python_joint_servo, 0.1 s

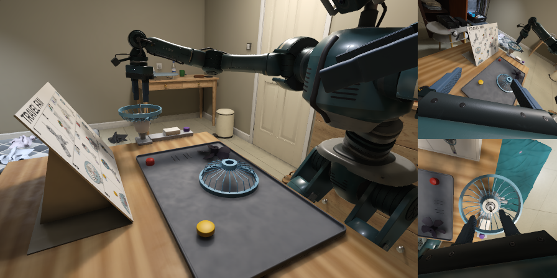R joints 86 48 -65 52 -105 105 -29, 567 -455 185, 3 1 -100, 51 -86 0, 50. L joints 31 54 19 117 -75 90 -9, 412 286 348, 51 -74 -44, -79 -60 9, 110. Torso joints 326. Base. Camera 632 473 362, -33 -87 -36, -94 35 2
right.servo_j([1.509, 0.836, -1.132, 0.914, -1.841, 1.826, -0.506])
right.gripper.move(0.050)
left.servo_j([0.550, 0.947, 0.332, 2.048, -1.315, 1.567, -0.161])
left.gripper.move(0.110)
torso.move(0.326)
base.move(0.000, 0.000, 0.000)

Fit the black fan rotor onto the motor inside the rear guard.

right.servo_j([1.464, 0.951, -1.083, 1.189, -1.753, 1.853, -0.453])
right.gripper.move(0.044)
left.servo_j([0.551, 0.948, 0.331, 2.048, -1.315, 1.567, -0.161])
